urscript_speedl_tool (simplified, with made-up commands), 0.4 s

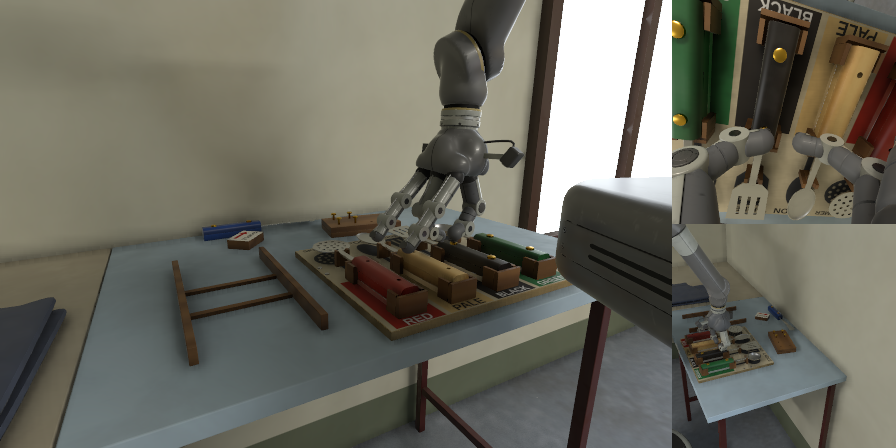R 177 186 593, -8 100 -6, -81 -10 -58, 17, tips 0 -22 160, 30 122 159, 0 19 160, -30 125 157. Camera 248, -1 26 97, 100 2 0

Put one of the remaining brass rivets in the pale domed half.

speedl(in_tool([-0.001, 0.000, -0.007, 0.00, 0.00, 0.00]), a=5)
rq_move(227)
set_thumb([0.000, 0.008, -0.010])
set_index([0.000, 0.000, 0.000])
set_middle([0.000, 0.000, 0.000])
set_ring([0.000, 0.000, 0.000])
